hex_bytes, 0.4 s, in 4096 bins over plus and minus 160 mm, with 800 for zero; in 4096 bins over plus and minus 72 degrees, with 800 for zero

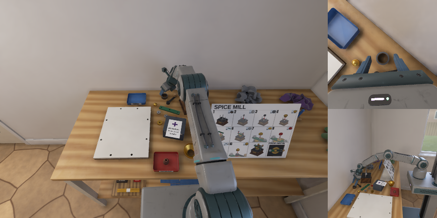R 7 738 816, -32 90 30, 69 0 72, 64. Base. Head -3 49. Camera 800, 0 75 66, 100 0 0

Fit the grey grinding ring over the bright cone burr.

75080396F8008008006A6800800800800800
